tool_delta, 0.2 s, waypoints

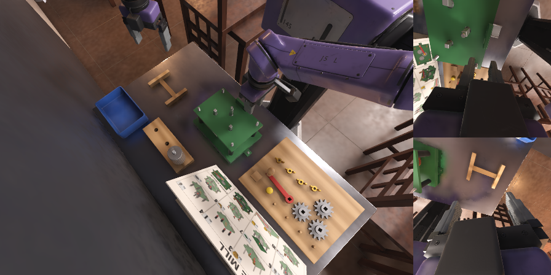R -201 471 503, 0 100 0, -94 0 34, 94. L 108 545 307, 0 100 -1, 74 0 68, 31. Base. Camera 736, -6 93 35, 100 6 0

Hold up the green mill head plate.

R500500500500500500500 L542504519500501505500 B500500500
